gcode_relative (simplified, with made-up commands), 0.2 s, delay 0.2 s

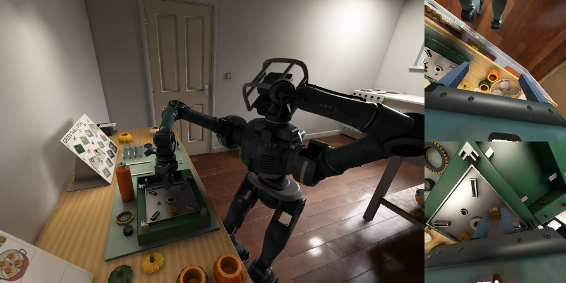R 468 -184 114, -1 0 -100, -79 -61 0, 25. L 309 171 327, 0 0 -100, 0 100 0, 110. Base. Camera 777 419 618, -62 -67 -42, -74 67 2

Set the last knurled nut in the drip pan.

T1 G91 G1 X-0.2 Y-0.1 Z-5.9 A0.2 B-0.4 C0.0 S0.1
